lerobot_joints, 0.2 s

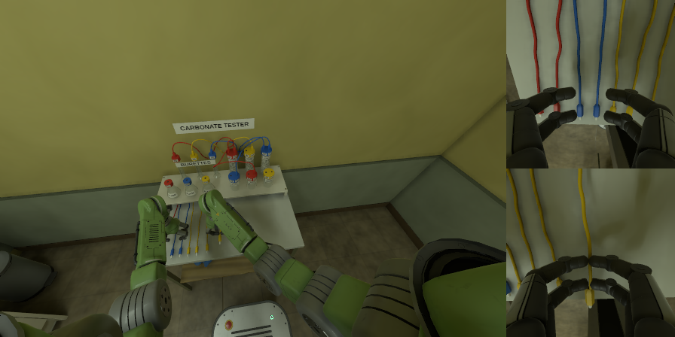R joints -37 19 16 61 140 118 -92, 472 100 42, 0 0 -100, -1 -100 0, 0, tips 19 -10 133, 18 6 133, -18 6 132, -18 -11 132. L joints 15 -24 81 31 147 105 -138, 465 303 54, 1 0 -100, 0 -100 0, 39, tips 18 27 131, 18 -27 131, -18 -27 131, -18 27 130. Torso joints 747. Base. Camera 113 -7 834, 68 -9 -73, -13 -99 0
{"right_j1.pos": -37.1, "right_j2.pos": 18.8, "right_j3.pos": 16.1, "right_j4.pos": 61.4, "right_j5.pos": 140.4, "right_j6.pos": 117.9, "right_j7.pos": -91.9, "right_grip.pos": 0, "right_thumb_x.pos": 18.6, "right_thumb_y.pos": -10.0, "right_thumb_z.pos": 132.8, "right_index_x.pos": 18.4, "right_index_y.pos": 5.5, "right_index_z.pos": 132.8, "right_middle_x.pos": -18.4, "right_middle_y.pos": 6.2, "right_middle_z.pos": 131.7, "right_ring_x.pos": -18.4, "right_ring_y.pos": -11.2, "right_ring_z.pos": 131.8, "left_j1.pos": 15.1, "left_j2.pos": -24.1, "left_j3.pos": 80.9, "left_j4.pos": 30.5, "left_j5.pos": 146.9, "left_j6.pos": 104.9, "left_j7.pos": -138.1, "left_grip.pos": 31, "left_thumb_x.pos": 18.1, "left_thumb_y.pos": 27.1, "left_thumb_z.pos": 130.6, "left_index_x.pos": 18.4, "left_index_y.pos": -27.5, "left_index_z.pos": 130.9, "left_middle_x.pos": -18.4, "left_middle_y.pos": -27.0, "left_middle_z.pos": 130.7, "left_ring_x.pos": -18.4, "left_ring_y.pos": 27.4, "left_ring_z.pos": 130.4, "t1.pos": 746.9, "forward.pos": 0.0, "left.pos": 0.0, "turn_left.pos": 0.0}

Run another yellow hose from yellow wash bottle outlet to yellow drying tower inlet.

{"right_j1.pos": -29.7, "right_j2.pos": 15.1, "right_j3.pos": 21.0, "right_j4.pos": 64.2, "right_j5.pos": 136.6, "right_j6.pos": 124.4, "right_j7.pos": -103.5, "right_grip.pos": 0, "right_thumb_x.pos": 18.6, "right_thumb_y.pos": -1.9, "right_thumb_z.pos": 127.2, "right_index_x.pos": 18.4, "right_index_y.pos": -5.5, "right_index_z.pos": 125.2, "right_middle_x.pos": -18.4, "right_middle_y.pos": -4.7, "right_middle_z.pos": 125.8, "right_ring_x.pos": -18.4, "right_ring_y.pos": 1.3, "right_ring_z.pos": 125.9, "left_j1.pos": 5.9, "left_j2.pos": -28.3, "left_j3.pos": 80.9, "left_j4.pos": 34.4, "left_j5.pos": 147.1, "left_j6.pos": 104.7, "left_j7.pos": -129.3, "left_grip.pos": 31, "left_thumb_x.pos": 18.1, "left_thumb_y.pos": 27.1, "left_thumb_z.pos": 130.6, "left_index_x.pos": 18.4, "left_index_y.pos": -28.1, "left_index_z.pos": 131.2, "left_middle_x.pos": -18.4, "left_middle_y.pos": -27.1, "left_middle_z.pos": 130.8, "left_ring_x.pos": -18.4, "left_ring_y.pos": 27.3, "left_ring_z.pos": 130.3, "t1.pos": 746.9, "forward.pos": 0.0, "left.pos": 0.1, "turn_left.pos": 0.0}
